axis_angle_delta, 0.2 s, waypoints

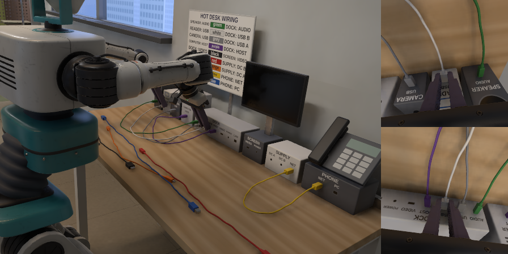R 660 -37 811, 49 -10 -87, 19 98 0, 16. L 727 296 811, 49 -9 -87, 19 98 0, 16. Base. Camera -362 -906 1284, 69 64 -34, 70 -71 6

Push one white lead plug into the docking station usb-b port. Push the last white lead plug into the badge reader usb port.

right position: 0.2 0.0 0.0; rotation: -0.04 -1.00 0.00 1.1; gripper: 2.6
left position: 0.3 -0.1 0.0; rotation: -0.18 -0.98 0.00 1.6; gripper: 2.6
base: 0.0 0.0 0.0
